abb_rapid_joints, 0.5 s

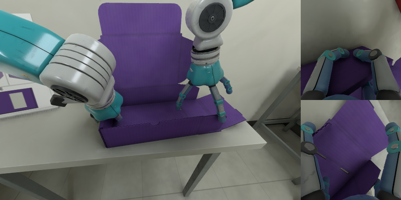R joints 101 36 -120 102 95 -60 -104, 419 -197 58, 0 -27 -96, -100 -6 2, 126, tips 0 -80 119, 80 0 119, 0 84 116, -80 0 119. L joints 74 28 -96 110 -143 84 154, 428 85 28, 53 9 -84, 57 70 44, 14, tips 0 16 123, 14 0 123, 0 -11 122, -10 0 122. Torso joints 467. Base. Head -6 38. Camera 162 -8 273, 78 -8 -62, -10 -99 0
T_ROB_R: MoveAbsJ [100.7,36.1,-120.1,102.0,94.6,-60.1,-104.1], vmax, fine, tool0;
T_ROB_R: g_MoveTo 126.1;
T_ROB_R: Set_thumb [0.0,-80.4,118.6];
T_ROB_R: Set_index [79.5,0.0,119.3];
T_ROB_R: Set_middle [0.0,84.3,116.2];
T_ROB_R: Set_ring [-79.8,0.0,119.1];
T_ROB_L: MoveAbsJ [73.8,27.8,-96.1,109.6,-142.7,84.4,154.4], vmax, fine, tool0;
T_ROB_L: g_MoveTo 13.7;
T_ROB_L: Set_thumb [0.0,15.8,122.9];
T_ROB_L: Set_index [13.8,0.0,123.1];
T_ROB_L: Set_middle [0.0,-11.3,122.5];
T_ROB_L: Set_ring [-10.2,0.0,122.3];
Set_torso [467.1];
Set_base [0.0,0.0,0.0];
Set_head [-5.9,38.0];

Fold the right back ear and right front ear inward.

T_ROB_R: MoveAbsJ [101.8,34.6,-120.2,101.2,96.2,-60.0,-104.1], vmax, fine, tool0;
T_ROB_R: Set_thumb [0.0,-83.7,116.9];
T_ROB_R: Set_index [69.2,0.0,122.9];
T_ROB_R: Set_middle [0.0,83.4,116.1];
T_ROB_R: Set_ring [-69.5,0.0,122.7];
T_ROB_L: MoveAbsJ [73.2,26.4,-97.2,108.7,-144.9,85.6,156.2], vmax, fine, tool0;
T_ROB_L: g_MoveTo 0.3;
T_ROB_L: Set_thumb [0.0,6.6,118.3];
T_ROB_L: Set_index [0.7,0.0,116.7];
T_ROB_L: Set_middle [0.0,0.4,116.4];
T_ROB_L: Set_ring [0.9,0.0,116.3];
Set_torso [465.6];
